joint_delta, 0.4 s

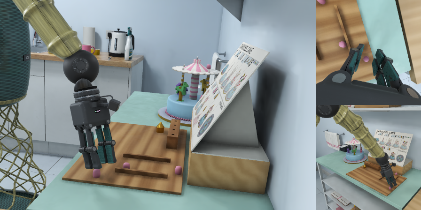R joints 149 41 -15 102 -64 -25 51, 691 -674 902, 28 -20 -94, -59 -81 0, 35. Torso joints 610. Base. Camera 852 -1409 1244, -4 97 -25, 100 6 8

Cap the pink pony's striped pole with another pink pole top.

R470493499497494529515500 B500500500
